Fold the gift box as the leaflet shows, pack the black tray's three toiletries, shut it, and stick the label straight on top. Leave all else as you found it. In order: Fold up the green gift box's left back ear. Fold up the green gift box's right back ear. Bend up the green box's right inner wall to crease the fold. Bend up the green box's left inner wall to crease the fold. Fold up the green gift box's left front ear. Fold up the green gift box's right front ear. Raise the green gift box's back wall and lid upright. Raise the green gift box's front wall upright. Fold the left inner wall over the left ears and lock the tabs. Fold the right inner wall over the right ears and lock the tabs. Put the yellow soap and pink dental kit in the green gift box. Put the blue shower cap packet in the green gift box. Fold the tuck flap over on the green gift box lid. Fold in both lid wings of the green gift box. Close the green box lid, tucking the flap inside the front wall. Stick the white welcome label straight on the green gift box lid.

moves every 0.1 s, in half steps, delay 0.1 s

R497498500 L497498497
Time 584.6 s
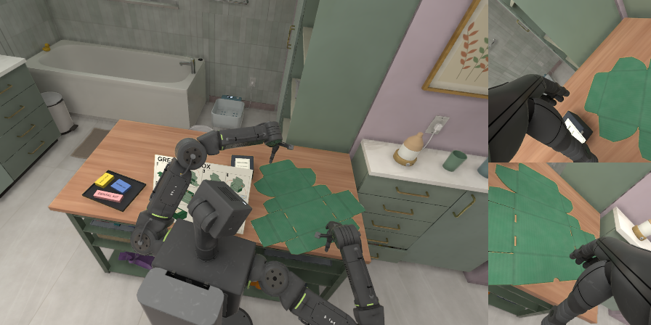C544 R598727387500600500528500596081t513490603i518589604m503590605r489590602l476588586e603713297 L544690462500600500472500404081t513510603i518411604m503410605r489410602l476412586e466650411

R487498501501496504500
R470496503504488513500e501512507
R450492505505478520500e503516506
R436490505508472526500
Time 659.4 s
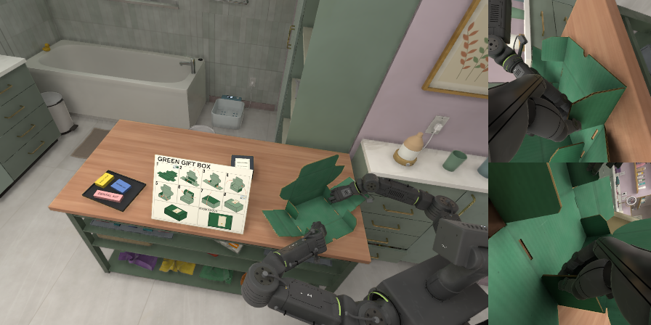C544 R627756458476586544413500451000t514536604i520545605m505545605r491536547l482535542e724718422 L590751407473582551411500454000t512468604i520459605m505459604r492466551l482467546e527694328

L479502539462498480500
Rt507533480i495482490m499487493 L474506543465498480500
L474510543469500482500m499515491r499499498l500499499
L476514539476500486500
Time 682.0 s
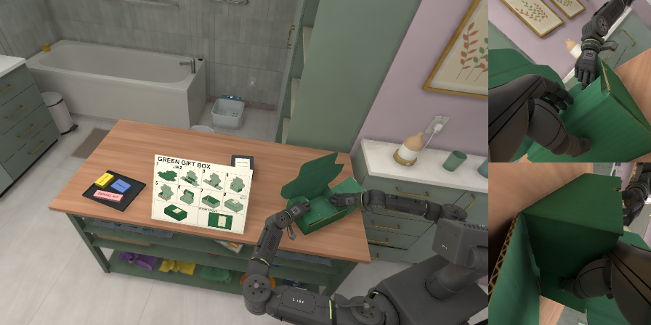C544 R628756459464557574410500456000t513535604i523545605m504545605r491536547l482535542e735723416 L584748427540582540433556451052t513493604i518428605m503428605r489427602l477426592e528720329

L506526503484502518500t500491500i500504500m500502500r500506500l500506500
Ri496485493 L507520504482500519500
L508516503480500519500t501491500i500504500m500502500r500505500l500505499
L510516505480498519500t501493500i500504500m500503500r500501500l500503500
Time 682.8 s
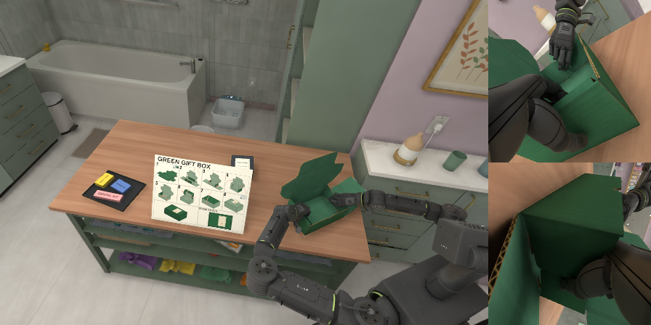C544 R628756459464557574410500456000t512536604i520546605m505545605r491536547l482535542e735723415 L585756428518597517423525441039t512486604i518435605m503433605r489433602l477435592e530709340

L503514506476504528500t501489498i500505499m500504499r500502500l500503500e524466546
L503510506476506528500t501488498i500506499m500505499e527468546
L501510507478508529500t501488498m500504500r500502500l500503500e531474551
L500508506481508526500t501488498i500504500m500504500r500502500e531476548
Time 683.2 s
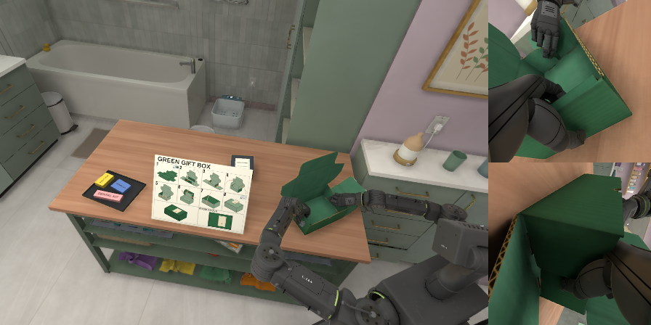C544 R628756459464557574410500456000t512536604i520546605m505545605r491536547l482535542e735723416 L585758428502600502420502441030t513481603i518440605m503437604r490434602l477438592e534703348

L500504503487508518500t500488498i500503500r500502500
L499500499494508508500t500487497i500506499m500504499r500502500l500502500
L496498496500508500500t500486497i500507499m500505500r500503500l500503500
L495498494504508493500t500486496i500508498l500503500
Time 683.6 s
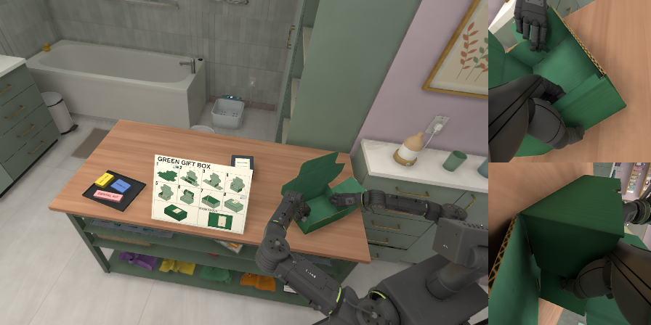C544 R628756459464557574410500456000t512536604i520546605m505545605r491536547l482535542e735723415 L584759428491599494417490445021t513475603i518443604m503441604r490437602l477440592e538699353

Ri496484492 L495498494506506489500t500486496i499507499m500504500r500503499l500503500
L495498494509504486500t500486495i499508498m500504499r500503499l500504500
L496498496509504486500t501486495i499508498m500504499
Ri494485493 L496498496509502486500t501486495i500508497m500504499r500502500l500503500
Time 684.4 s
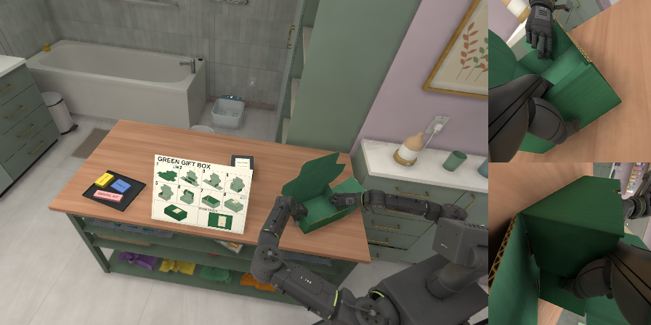C544 R628756459464557574410500456000t513536604i523546605m505545605r491536547l482535542e735723415 L582759428505600503415506448005t513466602i517450604m503448604r490442601l477446592e534705348

L499502499t502482492i500513495m500507498r500502500
L497502497t502481491i499513495r500502500
Lt502479490i499514494m501508497r500502500
Lt502478490i499515494m501509497r500503500
Lt502478489i499516493m501509496
Rt503532481i493484492 Lt502477488i498517493m500510496r500503499
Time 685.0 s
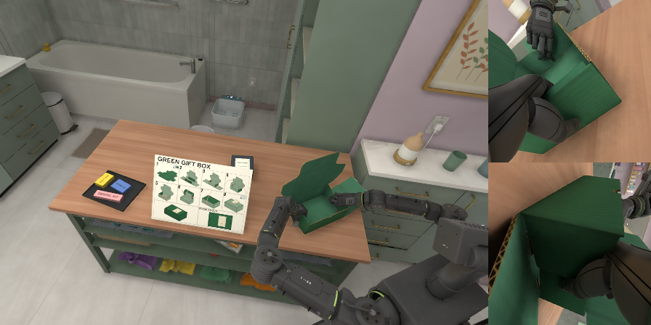C544 R628756459464557574410500456000t513536604i523545605m505545605r491536547l482535542e735723415 L582759427506600504415507449004t513466602i519450604m504449604r490446601l477446592e534706347

Lt502475487i498518492m500511495r500503499
Lt502481491i499514495m500509497l500502500
Ri497481490 L499504499t501493497i500505498m500503499r500501500l500501500
L501508499t500501500i500499500m501499500r500499500l500499500
Lt500501500i501499500m500499500r500498500l500499500
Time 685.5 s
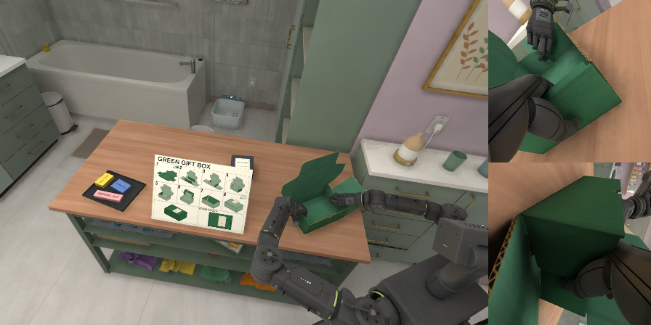C544 R628756459464557574410500456000t512536604i518546605m505545605r491536547l482535542e735723416 L582759427506600504415507449004t513466602i518450605m504449605r489447601l477446592e534706347

Lt500502500i501498500m500498500r500497500l500498500
L501502499t500502500i501498500m500497500r500497500l500497500
L503498500t500507500i500494500m500494500r500494500l500495500
L503494500t500514501i499489500m500490500r500493501l500493500
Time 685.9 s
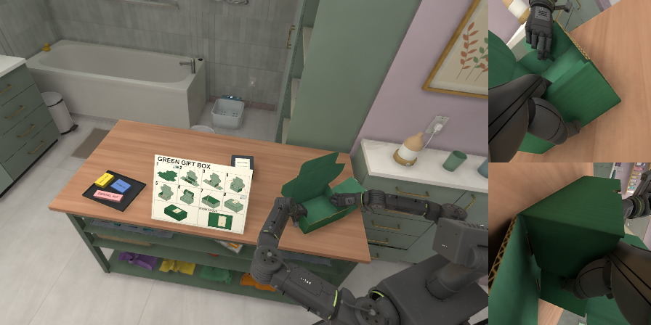C544 R628756459464557574410500456000t512536604i518546605m505545605r491536547l482535542e735723416 L582760427506600504415507448010t513469603i519447605m504446605r489444601l477444592e534706347

L501492501500502500500i499489500m500490500r500495501l500493500
L501492501t500508501i498491500m500492500r500498500l500496500
L501494501500502500500t500503501i499498500m500497500r500501500
L501496501t500501501i500503500m500503500
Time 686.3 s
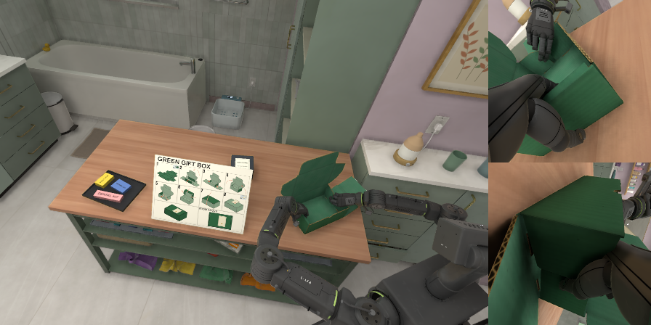C544 R628756459464557574410500456000t512536604i518546605m505545605r491536547l482535542e735723415 L582759428506600504414507449034t512482604i518435605m504435605r489436602l477436592e534706348

hold
Lm500504500r500503500
hold
hold
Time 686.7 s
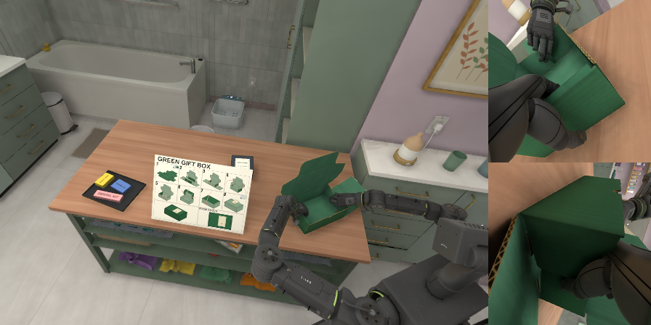C544 R628756459464557574410500456000t512536604i518546605m505545605r491536547l482535542e735723415 L582759428506600503414507449033t512483605i518438605m504437605r489437602l477436592e534706348

Lm499502500r500502499
Rt504531482 L499492499t500502500i500499500m499500500r500500499l500499500
L499478499501500499500
L499458499m500499500r500499500
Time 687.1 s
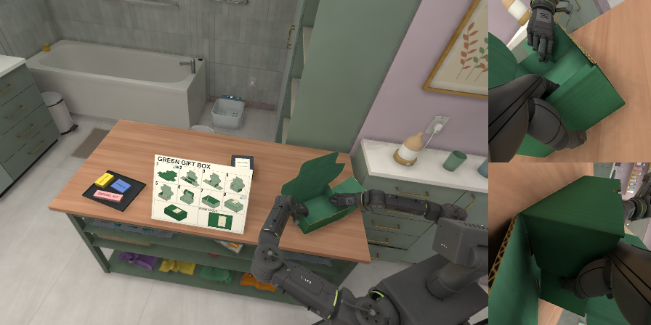C544 R628756459464557574410500456000t512536604i518546605m505545605r491536547l482535542e735723415 L582758428506600503414507449032t512483605i518438605m503438605r489438602l477436592e534706348

L500444497e499474496
L499434496500500497500e499470496
L496430496e499472496
L487438495500498497500e496478490
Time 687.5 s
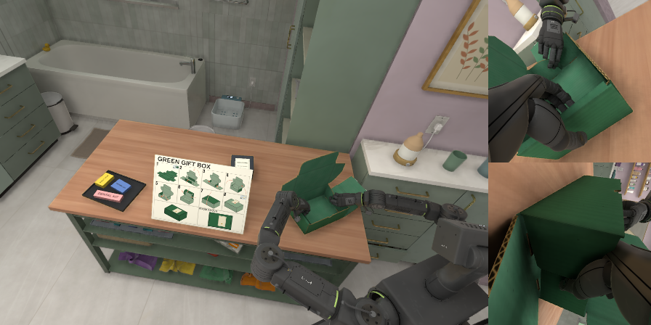C544 R628756459464557574410500456000t512536604i518546605m505545605r491536547l482535542e735723416 L582749428507600504414508449036t512484605i518437605m503436605r489437602l477435592e534702347

L472458491501494499500r500499500e492482483
L466478488500490500500e489490477
L475492491
hold
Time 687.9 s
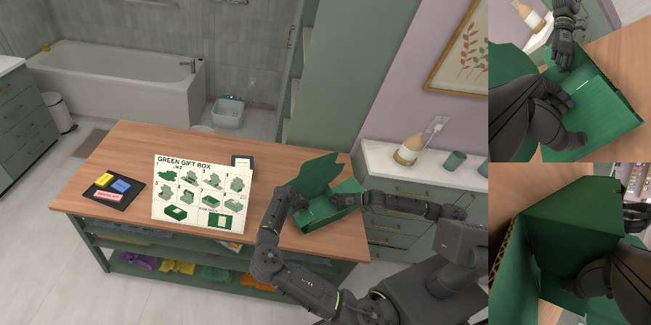C544 R628756459464557574410500456000t512536604i518546605m505545605r491536547l482535542e735723416 L578741427508600505416509447035t512485605i518437605m503437605r489436602l477435592e532698344

hold
hold
Rt503530482 L493498493510498488500t500502500i500498500m500498500r500498500l499497500
R503504500t504535477i496479488m499482488 L486498485522496477500t500508500i500491500m500492500r500492500l499492500
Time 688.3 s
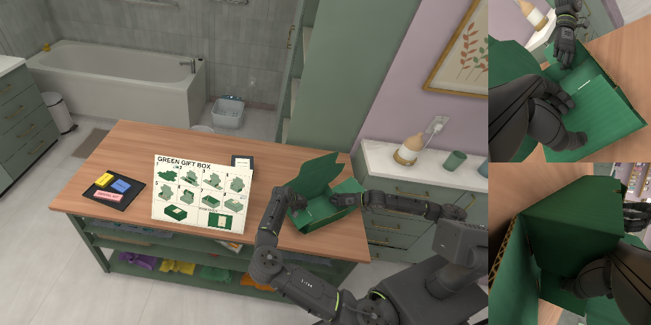C544 R628756459464557574410500456000t512536604i518546605m505545605r491536547l482535542e735723416 L577741427507600505417509445035t512485605i518437605m503437605r489436602l477435592e532698343

Rt505536476m499481487 L481500480529494470500t500509500m500492500r500492500l500491500
R504504502 L482500478531494468500
R506504500t505537475i495480489 L484500480529494467500
L485502481529494467500
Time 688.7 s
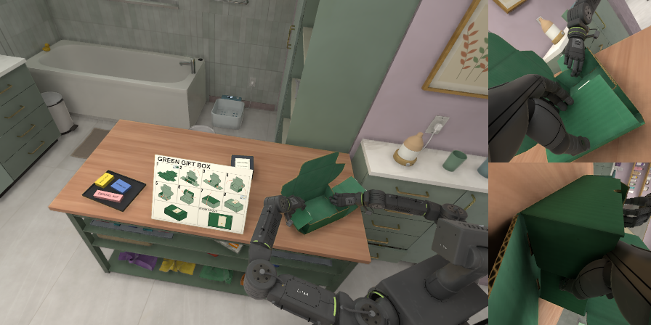C544 R628756459464557574410500456000t513536604i521546605m505545605r491536547l482535542e735723415 L574740424523595520422531446051t512492605i518429605m503429605r489428602l477426592e528705333

R504504502 L486504483529494467500
L489512485528494468500
L499530493521496478500
L513544502512498486500e509554495
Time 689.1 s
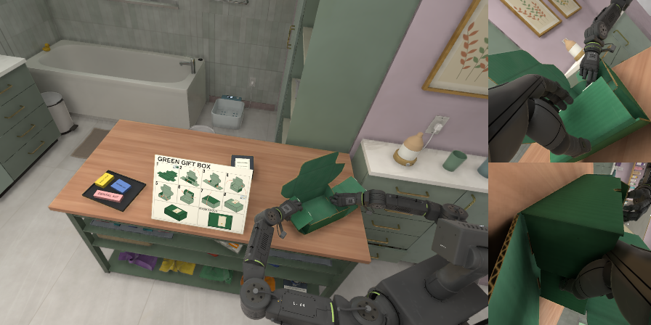C544 R629756459464557574410500456000t512536604i520546605m505545605r491536547l482535542e735723415 L572741422540583538432555451053t512494605i518428605m503429605r489428602l477426592e526715323

L533532515e512544516
L553508524
L564494530
L565496532500500503500
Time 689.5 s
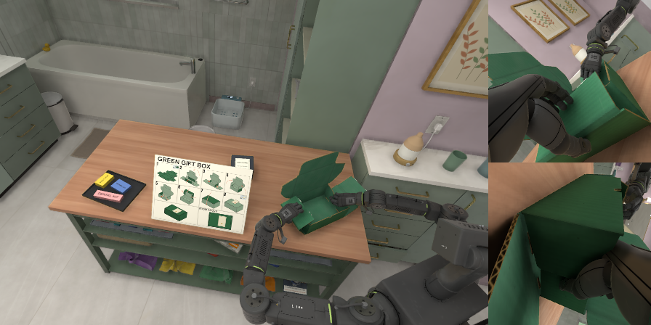C544 R629756459464557574410501456000t512536604i520546605m505545605r491536547l482535542e735723415 L577746424545578543436562454053t512494605i518428605m503429605r489428602l477426592e527722324

R503504500 L546510523496500507500t501499500
L524522511490502512500t501498500
L508530503487502515500
L504530502487504518500t501499500i500504500m500503500r500503500l500501500
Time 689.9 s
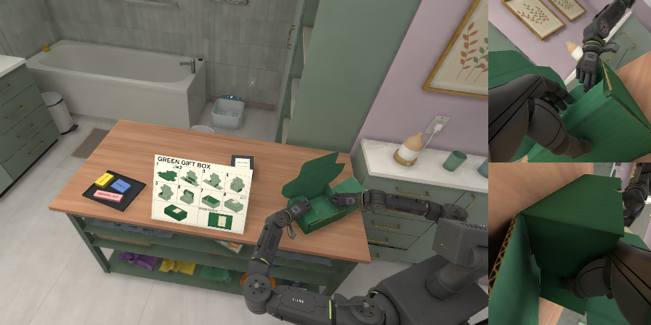C544 R629756459464557574410500456000t512536604i520546605m505545605r491536547l482535542e735723415 L585747428542581540434558452054t512495604i518428605m503429605r489428602l477426592e529722331

L506526503484502518500t501491500i500505500m500502500r500506500l500507500
L507520502482500519500r500506500
L508516503480498519500t500491500i500504500m500502500r500505500l499506499e505458531
L508514503480498519500t500492500i500504500m500503500l499504500
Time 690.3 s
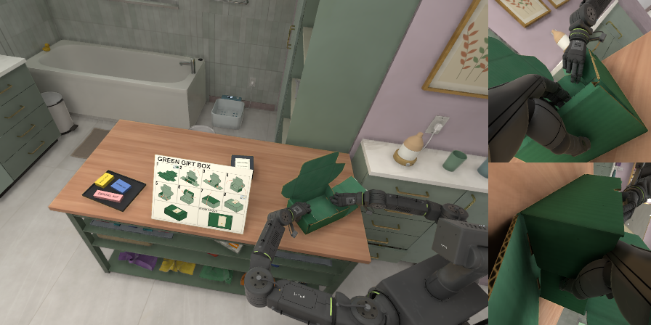C544 R629756459464557574410500456000t512536604i520546605m505545605r491536547l482535542e735723415 L586753429533589531428545448047t513491604i518432605m503430605r489432602l478432592e529718335

L507514504478498520500i500504500m500504500r500501500
L506516503475500523500t501492499i500504500m500504500r500501500l500503500
L504516502475502526500t501491499i500505500m500504500l500503500
L503516503476502528500t501490498i500506499m500504499l500504500
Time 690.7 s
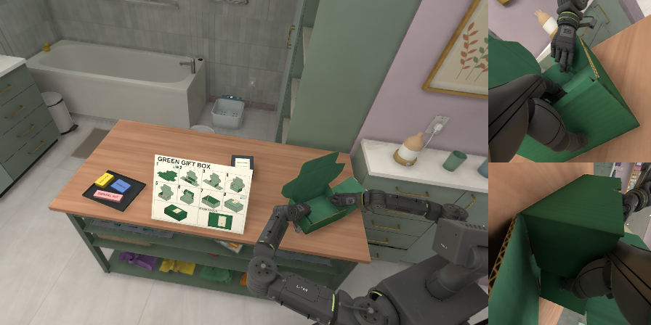C544 R629756459464557574410500456000t512536604i520546605m505545605r491536547l482535542e735723415 L586756429521596519423528442039t512486605i518436605m503434605r489434602l477436592e531710341

L501514504476504528500t501489498i500506499m500505499r500502500l500504500
L501510504478506529500t501488498i500506499m500505499l500504500
L501508507479508528500e530466546
L500508506481508526500t501488498i499504500m500503500r500502500l500502500
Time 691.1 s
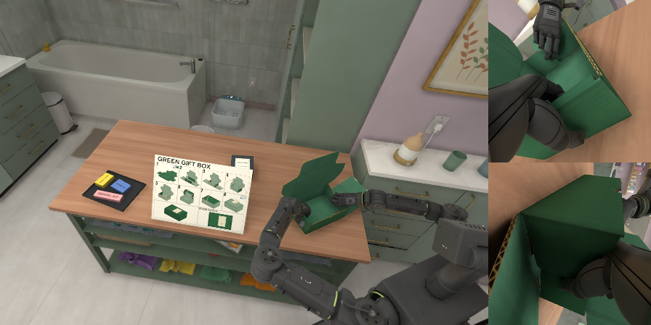C544 R629756459464557574410500456000t512536604i520546605m505545605r491536547l482535542e735723415 L585758429504600503419505442028t513481603i518442604m503439604r489435602l477440592e535704349

L499506501487510518500t501487498i499504500r500502500
L496500498494510508500t500486496i500506499m500504499r500502500l500503500
L493498496500510500500t500485496i500507498m500505499r500503500l500504500
L495498494504508493500t500485495i500508498m500505499l500504500
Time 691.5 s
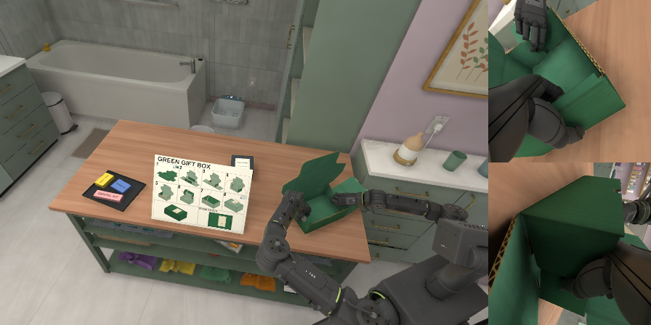C544 R629756459464557574410500456000t512536604i520546605m505545605r491536547l482535542e735723415 L584759429492600495416490446019t513475603i517446604m503442604r489437602l477442592e538700354

L495496494506506489500i500508498m500504500r500503499l500503500
L495496494509504486500t500487496i500508498m500504500r500503499l500502500
L496498496509502486500t500487496i500507498m500504500l500503500
L496498496509500486500t500487495i499508497m500504499r500502500l500503500
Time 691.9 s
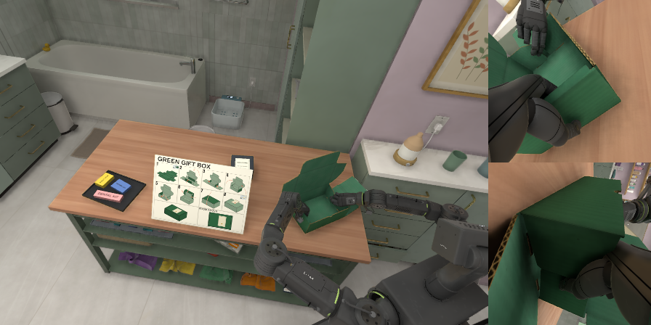C544 R629756459464557574410500456000t513536604i520546605m505545605r491536547l482535542e735723415 L583759428497600498414496449006t513468602i518451603m503448604r489441601l477446592e536703352

Ri495479488m499482488 L496498496507500488500t501485494i499511496m501505498l500503500
L496498496506500489500t501484494i499512496m501506498r500502500
L496500496t501484493i500513495l501504499
L496500498502500496500t501483492i500515494m500508497r500502500
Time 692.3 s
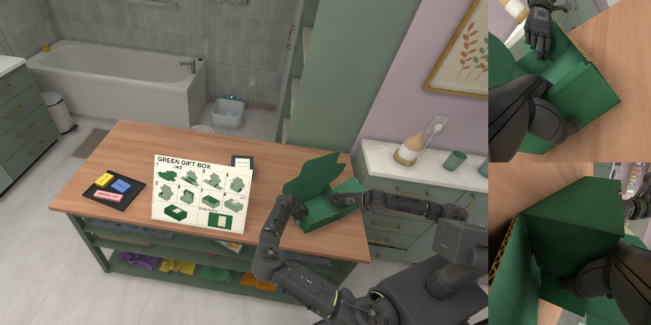C544 R629756459464557574410500456000t512536604i520546605m505545605r491536547l482535542e735723415 L583759428505600503414505450004t513467602i517450604m504449604r489443601l477447592e534706348

L496502498t501481492i500516494m500509497r500502500
L496502498t501480491r500502500
Lt501479490i498517493m500509496r500502500
Lt501477488i497518492m500510495r500503500
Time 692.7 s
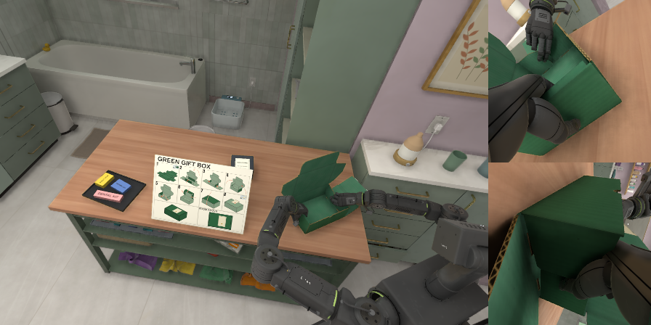C544 R629756459464557574410500456000t512536604i520546605m505545605r491536547l482535542e735723415 L582759428506600503414507450004t513467602i519451605m504450605r489445601l477448592e534707348

hold
Lt502475487i500520491m501511495r500503499
hold
L497502497t502473486i494518492m501511495r501503499
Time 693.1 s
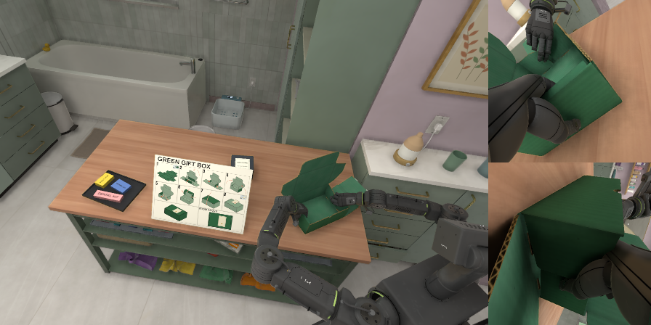C544 R629756459464557574410500456000t512536604i520546605m505545605r491536547l482535542e735723415 L582759428506600503414507450003t513467602i522452605m503450604r489448601l477448592e534707348

L496506498t503477489i499516493r501502500l502504499
L496510498t502481492i500514494m501510496r500501500
L496514498t502484493i499513494m501509496l502503499
L497518497t501486494m501508496
L496522498t501488495i499512495l501502499
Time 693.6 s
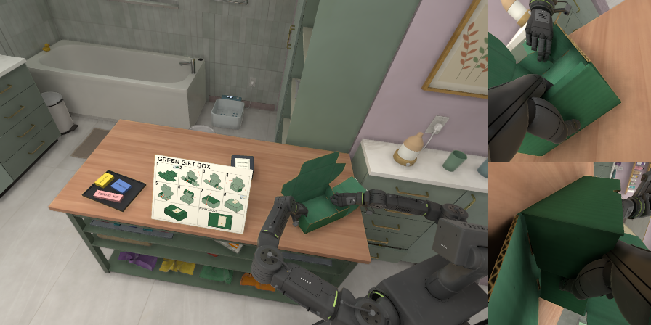C544 R629756459464557574410500456000t512536604i520546605m505545605r491536547l482535542e735723415 L582759428506600504414507450004t512467603i518451605m504450605r489448601l477448592e534707348

L496524498t501489496
L496526498i500511496m500507497l501501500
L494524497t501489497i500510496m500506498
L496522496t503486495i500508498m500504500l499500500
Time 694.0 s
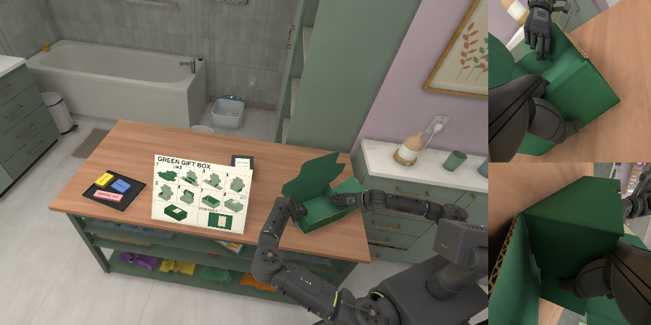C544 R629756459464557574410500456000t512536604i520546605m505545605r491536547l482535542e735723415 L583761428506600504414508450004t511468603i517452604m504451603r489448601l478448591e534708348

hold
Li499508497
hold
hold
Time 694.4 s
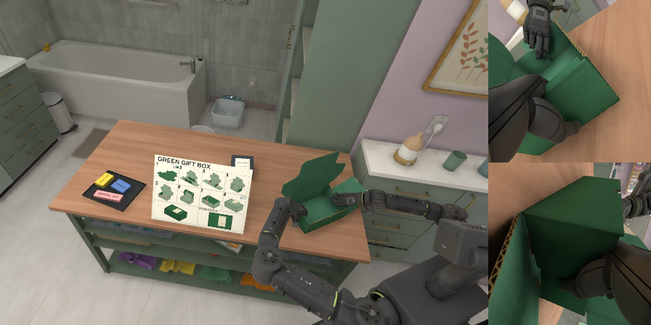C544 R629756459464557574410500456000t512536604i520546605m505545605r491536547l482535542e735723415 L582761428506600504414507450004t512468603i518452605m504450605r489448601l477448592e534708348

L496522496
L496526496
L496528496
L496532496
L496534496
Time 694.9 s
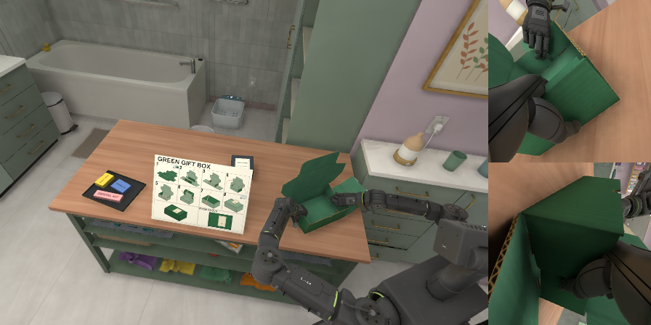C544 R629756459464557574410500456000t512536604i520546605m505545605r491536547l482535542e735723415 L582761428506600505414507450004t512468603i517452605m504450605r489448601l477448592e534708348

L496534496
R497500500500500500500 L497502500500500500500
L497500500
hold
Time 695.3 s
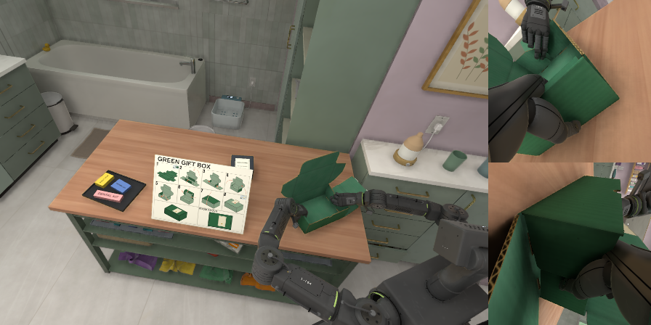C544 R629756459465557574410501457000t512536604i520546605m505545605r491536547l482535542e735723416 L582762428505600505413507450004t512468603i517452605m504450605r489448601l476448592e534708348

hold
R501500499
Rt504532481i496481490m499484490
Rt501515494i498492497m500493497
Rt500499500i500501500m499500500
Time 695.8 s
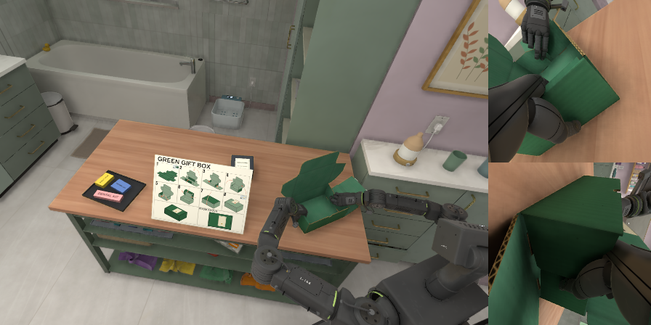C544 R629756460465557574410500457000t512536604i520546605m505545605r491536547l482535542e735723416 L582762428505600505413507450005t512468603i517452605m504450605r489448601l477448592e534708348

Rt500499500m500501500
Rt500499500i500502500m500502500
Rt500499499i500502499m500502499 Lt502487495i500508497
Rt500496500i500504500m499504500
